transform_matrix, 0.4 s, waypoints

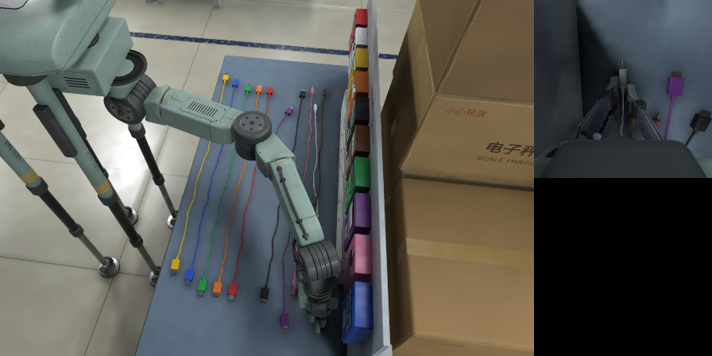R 779 -447 20, 11 -14 -98, -99 -9 -10, 11. Base. Camera 693 -717 975, -8 56 -82, 99 14 0
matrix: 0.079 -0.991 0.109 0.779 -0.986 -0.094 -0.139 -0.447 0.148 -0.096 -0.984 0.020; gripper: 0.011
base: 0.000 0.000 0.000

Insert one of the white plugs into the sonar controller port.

matrix: 0.100 -0.989 0.113 0.751 -0.984 -0.115 -0.137 -0.437 0.149 -0.097 -0.984 0.083; gripper: 0.000
